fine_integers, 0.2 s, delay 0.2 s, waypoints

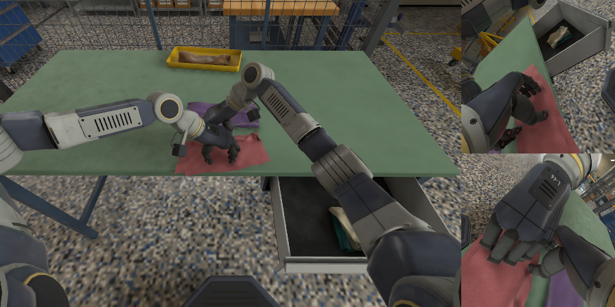R 560 43 867, 0 1 -100, -13 99 1, 46, tips 15 16 125, 21 77 125, 4 77 125, -13 78 121, -28 80 109. L 474 30 868, 0 -2 -100, -13 99 -2, 46, tips 15 -17 124, 21 -77 126, 4 -78 126, -13 -78 122, -27 -80 109. Base. Head 0 52. Camera 109 1 1371, 61 0 -79, 0 -100 0
55976,4258,86675,2053,-31328,-214,4565,1494,1643,12470,2081,7695,12520,396,7722,12519,-1262,7770,12150,-2770,7991,10895,47414,3006,86799,-2089,31318,-350,4565,1499,-1664,12443,2091,-7704,12590,394,-7755,12565,-1258,-7750,12181,-2709,-7981,10945,0,0,0,-11,9093

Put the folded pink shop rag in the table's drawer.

55978,4283,86607,2061,-31331,-216,4711,1563,1550,12471,2074,7644,12488,398,7731,12516,-1231,7743,12167,-2756,7915,10890,47397,2976,86630,-2087,31326,-350,4560,1513,-1734,12407,2086,-7643,12530,398,-7757,12584,-1279,-7706,12136,-2703,-7999,10943,22,55,-4,-11,9098
